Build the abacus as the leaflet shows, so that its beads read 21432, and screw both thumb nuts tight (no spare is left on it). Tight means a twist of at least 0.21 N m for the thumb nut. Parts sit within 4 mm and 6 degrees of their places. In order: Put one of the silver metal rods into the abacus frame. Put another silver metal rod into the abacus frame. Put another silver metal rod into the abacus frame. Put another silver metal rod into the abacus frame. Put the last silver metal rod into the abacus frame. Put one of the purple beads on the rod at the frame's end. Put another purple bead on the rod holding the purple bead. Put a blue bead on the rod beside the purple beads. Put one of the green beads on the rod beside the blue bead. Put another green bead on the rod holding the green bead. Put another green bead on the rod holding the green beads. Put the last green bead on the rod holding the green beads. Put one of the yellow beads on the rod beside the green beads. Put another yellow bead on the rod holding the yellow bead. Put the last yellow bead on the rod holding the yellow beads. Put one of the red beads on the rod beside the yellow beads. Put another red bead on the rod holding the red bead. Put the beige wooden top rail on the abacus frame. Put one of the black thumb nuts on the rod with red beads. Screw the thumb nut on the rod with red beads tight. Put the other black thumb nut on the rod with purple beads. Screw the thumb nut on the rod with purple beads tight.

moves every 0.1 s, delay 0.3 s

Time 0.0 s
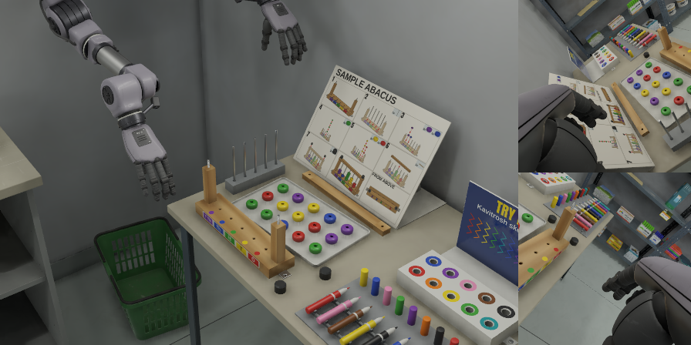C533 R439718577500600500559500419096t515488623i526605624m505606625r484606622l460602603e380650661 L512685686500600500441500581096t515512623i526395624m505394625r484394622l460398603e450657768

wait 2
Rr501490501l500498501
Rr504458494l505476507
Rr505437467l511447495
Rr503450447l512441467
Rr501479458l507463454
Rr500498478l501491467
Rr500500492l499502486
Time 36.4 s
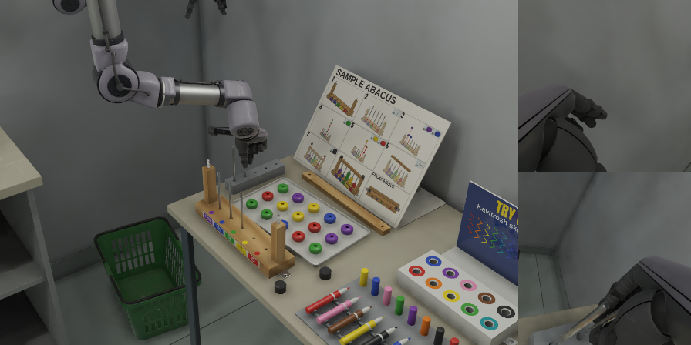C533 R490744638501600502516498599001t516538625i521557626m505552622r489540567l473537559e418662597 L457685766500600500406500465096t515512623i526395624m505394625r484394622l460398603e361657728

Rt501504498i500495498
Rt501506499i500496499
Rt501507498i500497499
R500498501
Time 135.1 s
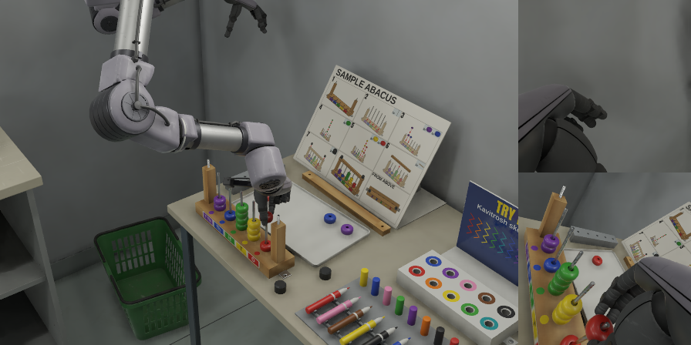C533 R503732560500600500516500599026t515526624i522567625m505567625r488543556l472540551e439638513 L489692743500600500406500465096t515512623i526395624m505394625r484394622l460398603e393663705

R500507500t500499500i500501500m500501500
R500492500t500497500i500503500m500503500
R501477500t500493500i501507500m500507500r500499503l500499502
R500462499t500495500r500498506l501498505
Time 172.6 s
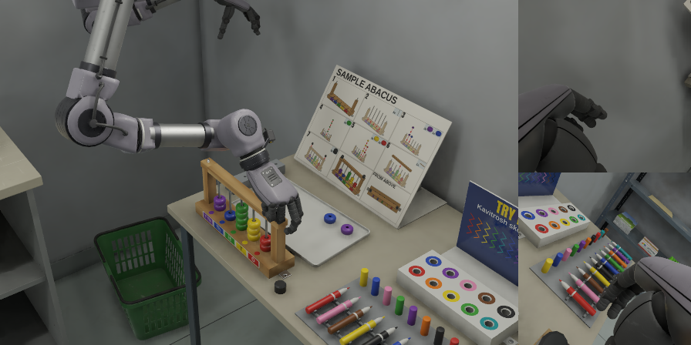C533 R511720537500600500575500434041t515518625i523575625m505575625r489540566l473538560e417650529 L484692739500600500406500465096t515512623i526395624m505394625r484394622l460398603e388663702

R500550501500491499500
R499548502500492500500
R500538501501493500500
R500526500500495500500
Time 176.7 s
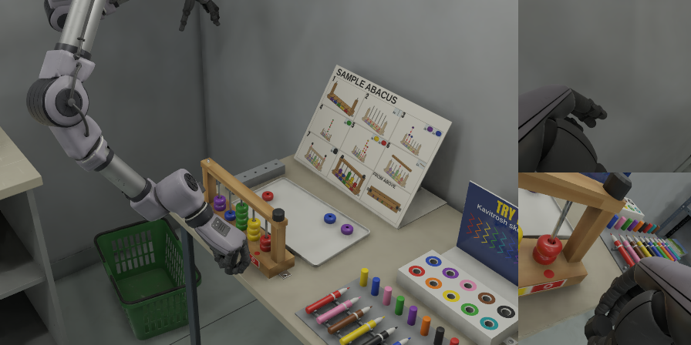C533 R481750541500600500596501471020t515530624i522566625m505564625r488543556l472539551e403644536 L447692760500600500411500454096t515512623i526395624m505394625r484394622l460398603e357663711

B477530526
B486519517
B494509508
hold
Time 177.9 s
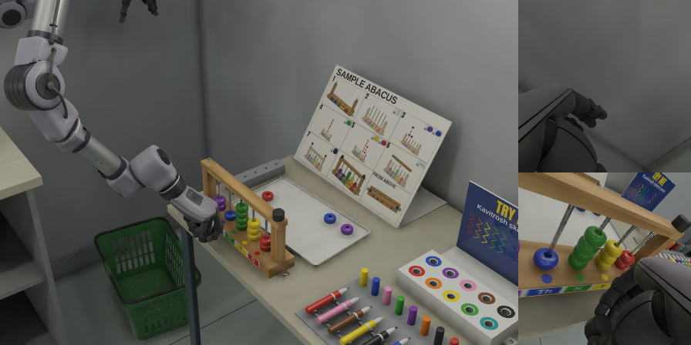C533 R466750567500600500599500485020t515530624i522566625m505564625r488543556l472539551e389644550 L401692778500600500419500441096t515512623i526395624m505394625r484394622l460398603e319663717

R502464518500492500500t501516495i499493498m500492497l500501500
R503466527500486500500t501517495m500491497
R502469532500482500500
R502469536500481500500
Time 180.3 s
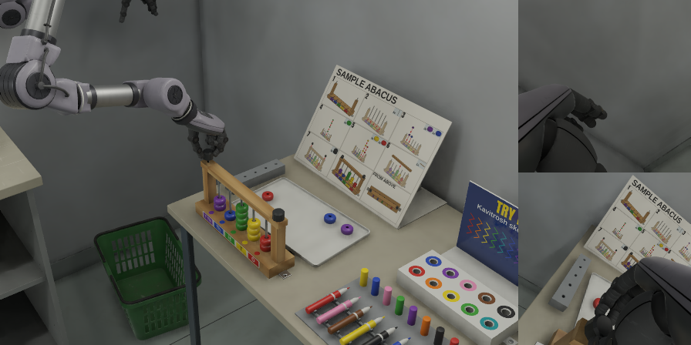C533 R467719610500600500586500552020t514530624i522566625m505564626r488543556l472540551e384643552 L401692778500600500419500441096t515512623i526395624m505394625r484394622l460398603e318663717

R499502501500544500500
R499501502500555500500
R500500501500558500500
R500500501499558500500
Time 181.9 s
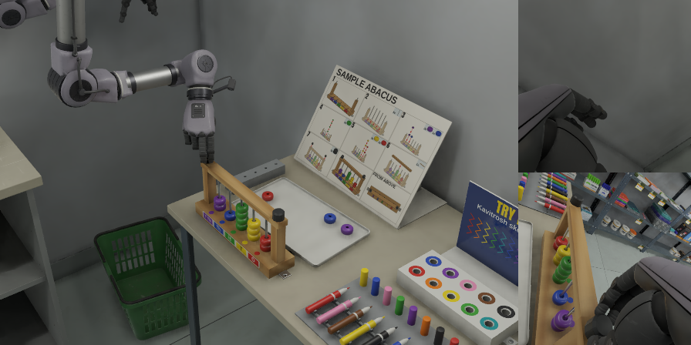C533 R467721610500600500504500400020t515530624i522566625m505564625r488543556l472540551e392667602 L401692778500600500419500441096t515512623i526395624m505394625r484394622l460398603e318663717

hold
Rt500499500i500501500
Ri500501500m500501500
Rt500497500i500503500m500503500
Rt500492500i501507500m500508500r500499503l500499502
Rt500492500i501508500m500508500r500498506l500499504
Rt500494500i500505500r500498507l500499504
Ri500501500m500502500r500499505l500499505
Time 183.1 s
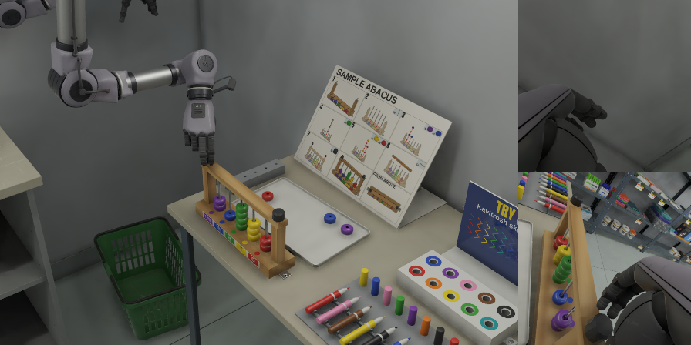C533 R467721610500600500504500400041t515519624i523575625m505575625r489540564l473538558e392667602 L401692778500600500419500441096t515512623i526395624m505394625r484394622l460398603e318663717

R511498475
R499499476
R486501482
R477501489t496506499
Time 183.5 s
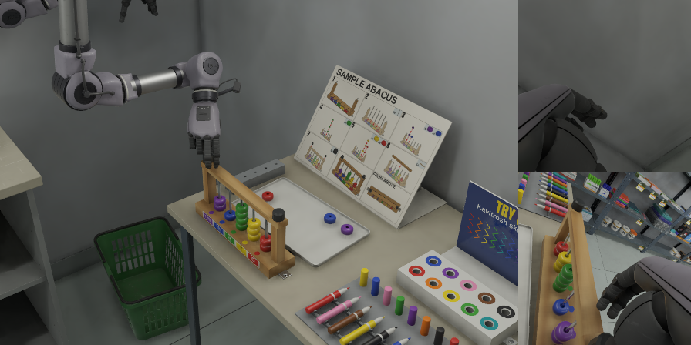C533 R471720605500600500504500400044t515516625i523575625m505575625r489540565l473538559e396667598 L401692778500600500419500441096t515512623i526395624m505394625r484394622l460398603e318663717

R470502503500500501500t493505499
R470502515t488501500
R494502524t492494501
R521500522t499496501
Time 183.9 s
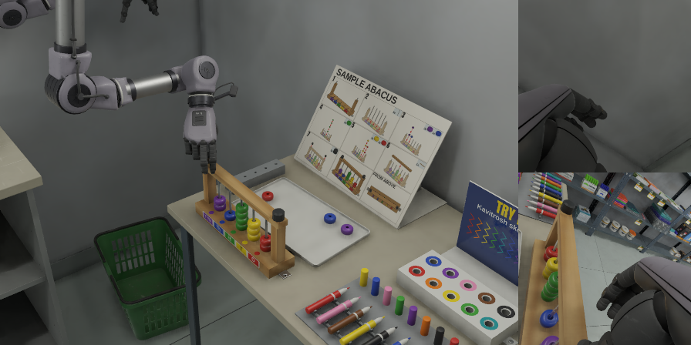C533 R467720599501600500503500400035t522525624i523575625m505575625r489540565l473538559e393665590 L402692778500600500419500441096t515512623i526395624m505394625r484394622l460398603e318663717

R530499508t502497500
R525499494t505499500
R512500482t505502500
R498500478t503505500
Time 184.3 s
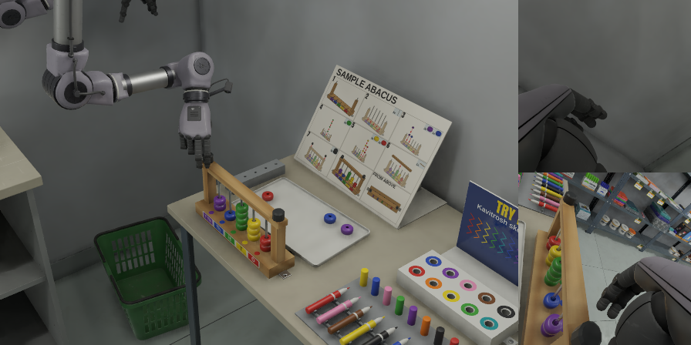C533 R467721607500600500503500400042t510518624i523575625m505575625r489540565l473538559e390666598 L401692778500600500419500441096t515512623i526395624m505394625r484394622l460398603e318663717

R485500482
R478501489t498507499
R471502502t495506499
R470502514
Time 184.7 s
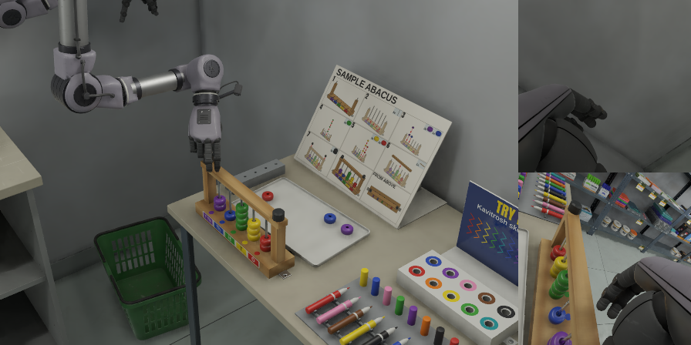C533 R471720601500600500503500400045t520515625i523575625m505575625r489540565l473538559e396666593 L401692778500600500419500441096t515512623i526395624m505394625r484394622l460398603e318663717

R493502524t491494501
R520500523t495494501
R531499508t498496501
R525499493
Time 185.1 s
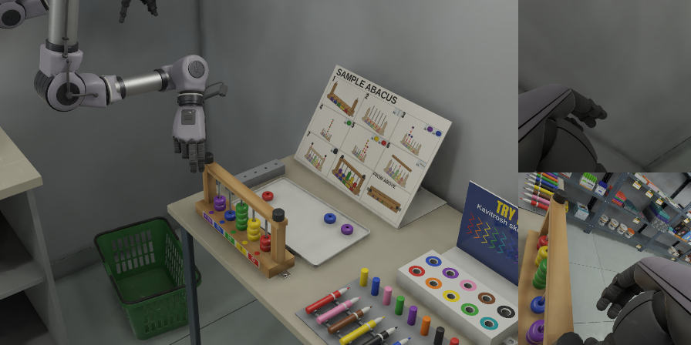C533 R461721603500600500503500400036t518524624i523575625m505575625r489540565l473538559e388665593 L401692778500600500419500441096t515512623i526395624m505394625r484394622l460398603e319663717

R512500481t505501500
R498500478t503503500
R486501482t501505499
R477501489t498507499
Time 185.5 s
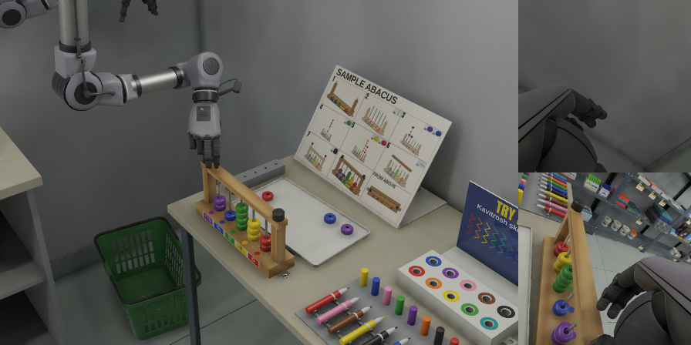C533 R471721605500600500503500400045t514515625i523575625m505575625r489540565l473538559e396667597 L401692778500600500419500441096t515512623i526395624m505394625r484394622l460398603e318663717

R470502501t495506499
R469502513
R491502523t491493501
R519500524t493493501
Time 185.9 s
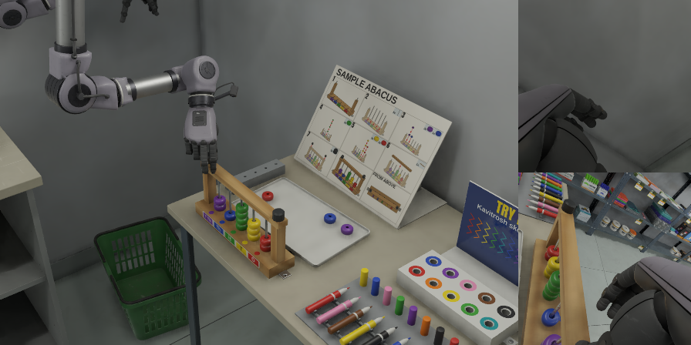C533 R468720599501600500503500400036t526524624i523575625m505575625r489540565l473538559e394665591 L402692778500600500419500441096t515512623i526395624m505394625r484394622l460398603e318663717

R530499508t497497501
R526500493t502498501
R512500481t504501500
R498500477
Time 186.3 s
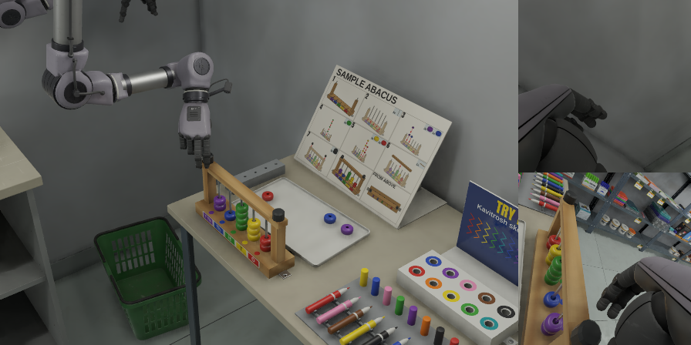C533 R467721607500600500503500400041t511519624i523575625m505575625r489540565l473538559e390666598 L401692778500600500419500441096t515512623i526395624m505394625r484394622l460398603e318663717

R485500481t502505499
R477501488t498508499
R470502502t495507499
R469502513t488504500
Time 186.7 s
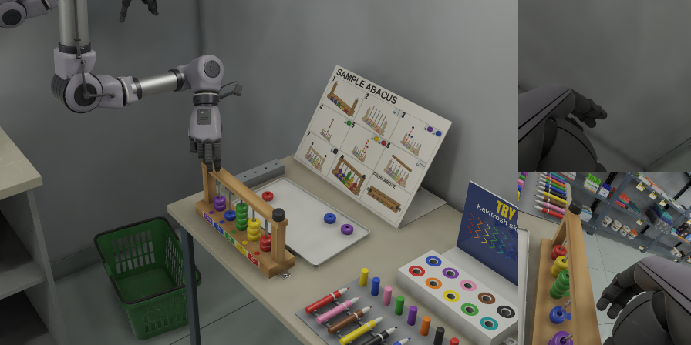C533 R471721601501600501503500400047t519513625i523575625m505575625r489540565l473538559e396666593 L401692778500600500419500441096t515512623i526395624m505394625r484394622l460398603e318663717

R491502523t490493501
R518501524t494493501
R521499518t499496501
R509499514t504497501
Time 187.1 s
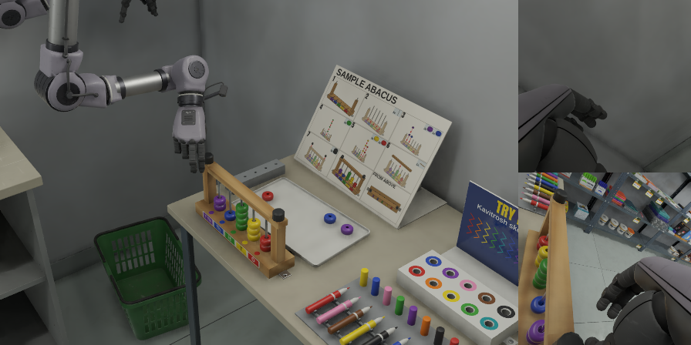C533 R461721603500600500503500400035t516525624i523575625m505575625r489540565l473538559e388665593 L401692778500600500419500441096t515512623i526395624m505394625r484394622l460398603e319663717

hold
hold
R500500500
R500500500
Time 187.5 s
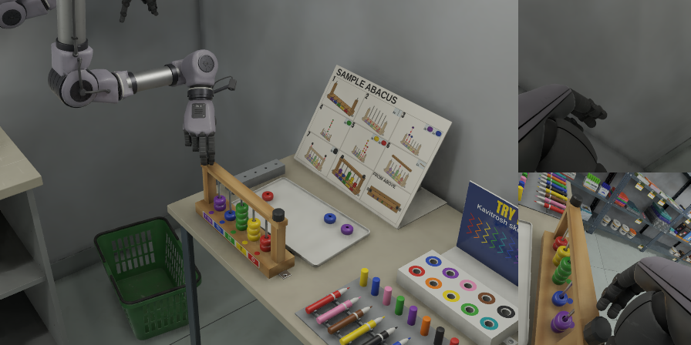C533 R467721610500600500503500400041t514519625i523575625m505575625r489540565l473538559e392667602 L401692778500600500419500441096t515512623i526395624m505394625r484394622l460398603e319663717

R501500499
R509501489
R515501480
R511500475
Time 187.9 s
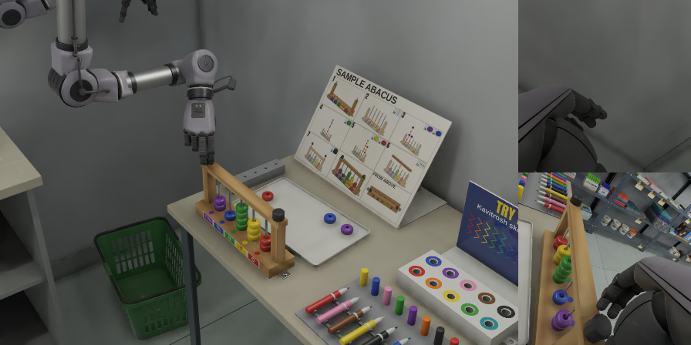C533 R467721610500600500503500400041t515519625i523575625m505575625r489540565l473538559e392667602 L401692778500600500419500441096t515512623i526395624m505394625r484394622l460398603e318663717

R499500476
R486500482t500505499
R477500489t497507499
R470501502t493507499
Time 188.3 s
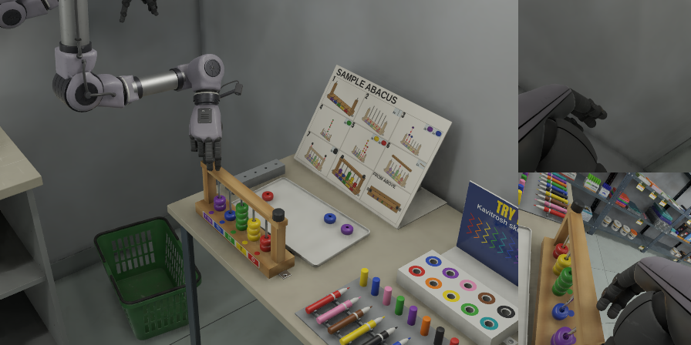C533 R472721603500600500503500400046t516514625i523575625m505575625r489540565l473538559e397667595 L401692778500600500419500441096t515512623i526395624m505394625r484394622l460398603e318663717

R469502514t490501500
R493502524t490494501
R520500524t497496500
R531499509t500497500
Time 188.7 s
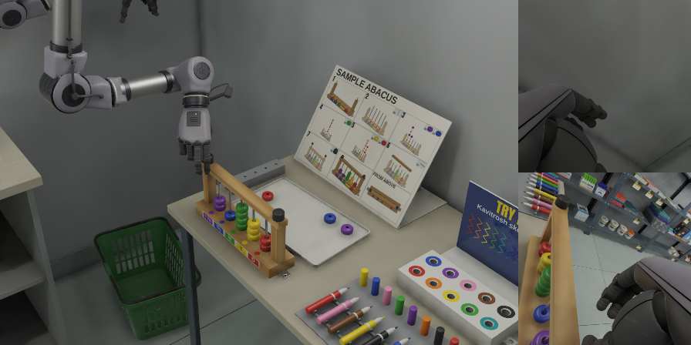C533 R463721600500600500503500400034t518526623i523575625m505575625r489540565l473538559e391665591 L401692778500600500419500441096t515512623i526395624m505394625r484394622l460398603e319663717

R524500494
R512500481t505501500
R499500477t504504500
R486500481t502506500
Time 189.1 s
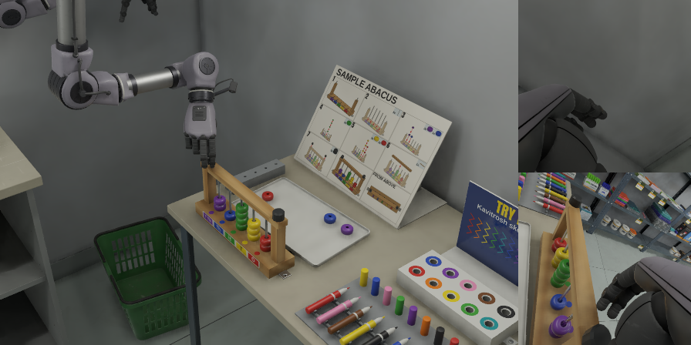C533 R469721607500600500503500400043t512517624i523575625m505575625r489540565l473538559e393667599 L401692778500600500419500441096t515512623i526395624m505394625r484394622l460398603e318663717

R477501489t498508500
R470501501t495507500
R469502513
R492503523t491493501
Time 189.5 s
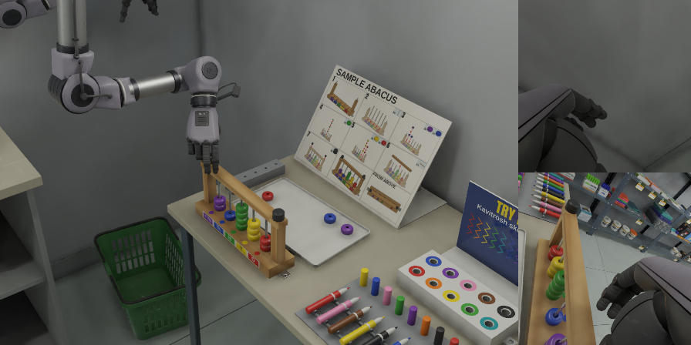C533 R470721600501600500503500400043t524517625i523575625m505575625r489540565l473538559e395666591 L402692778500600500419500441096t515512623i526395624m505394625r484394622l460398603e318663717

R519501525t494494500
R522498519t497496500
R509498514
R499500507t502499500
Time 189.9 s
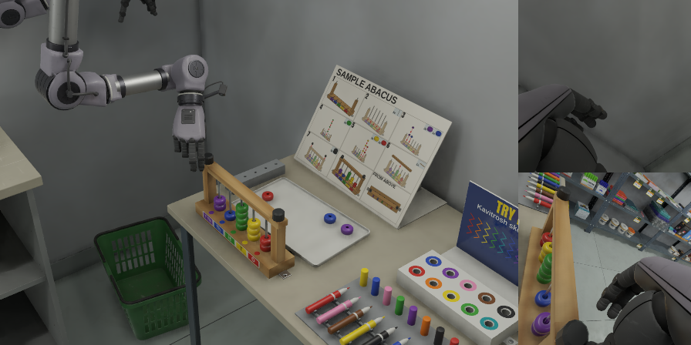C533 R465722607500600500503500400039t512521624i523575625m505575625r489540565l473538559e390666598 L401692778500600500419500441096t515512623i526395624m505394625r484394622l460398603e318663717

hold
Rt501500500
hold
hold
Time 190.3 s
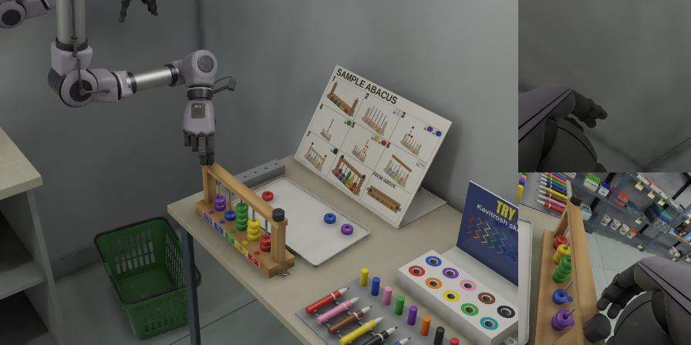C533 R467721611500600500503500400041t514519624i523575625m505575625r489540565l473538559e392667602 L401692778500600500419500441096t515512623i526395624m505394625r484394622l460398603e318663717

R500502499
R501503498500496500500
R501503498500477500500
R501502499500457500500
R498501500500445500500
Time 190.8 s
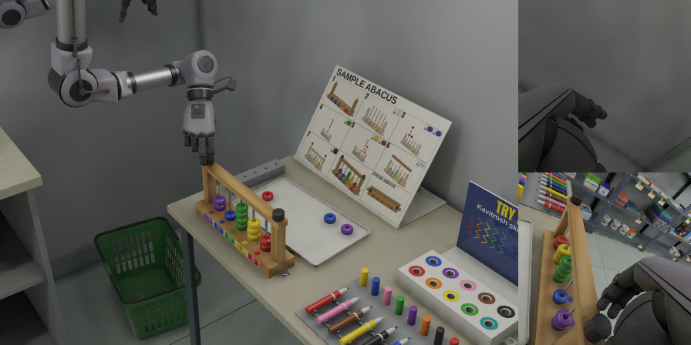C533 R467722610500600500504500400041t515519624i523575625m505575625r489540565l473538559e392667602 L401692778500600500419500441096t515512623i526395624m505394625r484394622l460398603e318663717

R499500500500442499500
R500499499501442499500
R500499499501441499500
R500499500501443499500
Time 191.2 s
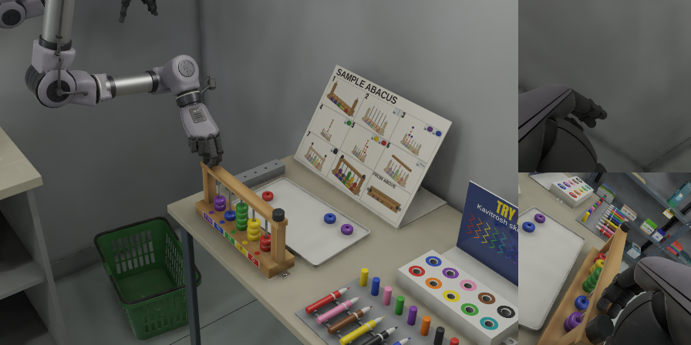C533 R467722610499600500560500420041t515519624i523575625m505575625r489540565l473538559e382664596 L401692778500600500419500441096t515512623i526395624m505394625r484394622l460398603e318663717

R500499501501444499500
R500499500501443500500
R500499499501442500500
R500499500502442500500
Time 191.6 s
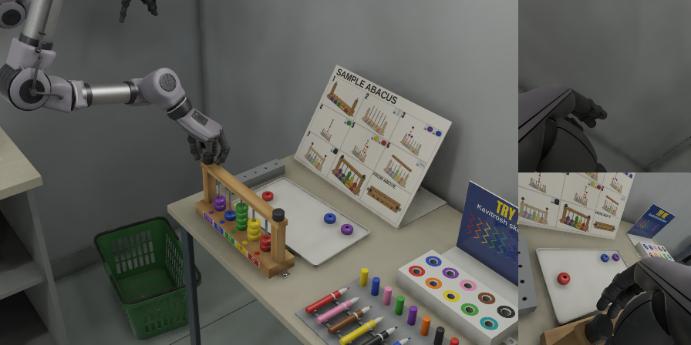C533 R467722610499600499599501489041t515519624i523575625m505575625r489540565l473538559e374656577 L401692778500600500419500441096t515512623i526395624m505394625r484394622l460398603e318663717

R500499500502443500500
R501499500501446500500
R501499500501448501500
R501499500501446501500
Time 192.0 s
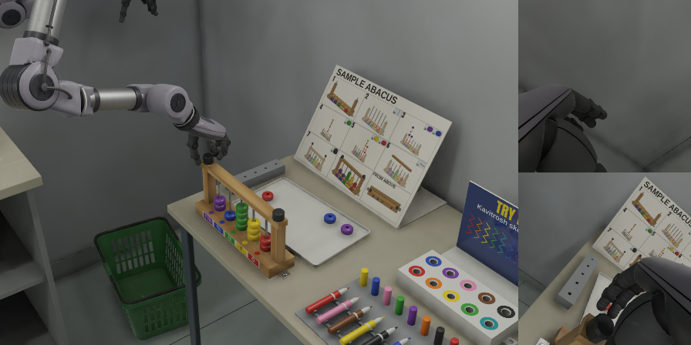C533 R467722610500600499575500566041t515519624i523575625m505575625r489540565l473538559e385645553 L401692778500600500419500441096t515512623i526395624m505394625r484394622l460398603e318663717

R500499500501444501500
R500498501501442501500
R500498502501443502500
R501498501500442502500
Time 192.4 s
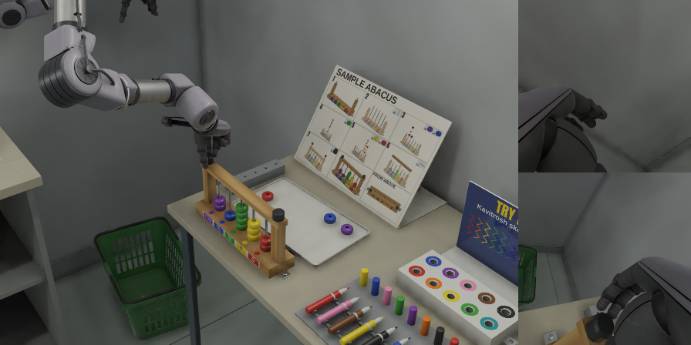C533 R467723609501600499509501600041t515519624i523575625m505575625r489540565l473538559e410634540 L401692778500600500419500441096t515512623i526395624m505394625r484394622l460398603e319663717

R500499501500442501500
R500499500500442501500
R500500500499442501500
R501499501499458501500
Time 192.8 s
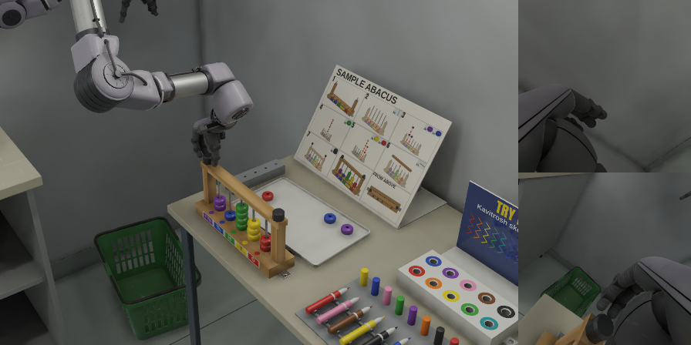C533 R467722610501600500434500575041t515519624i523575625m505575625r489540565l473538559e424642549 L401692778500600500419500441096t515512623i526395624m505394625r484394622l460398603e319663717

R500499502498481501500
hold
hold
Rt500501500m500499500
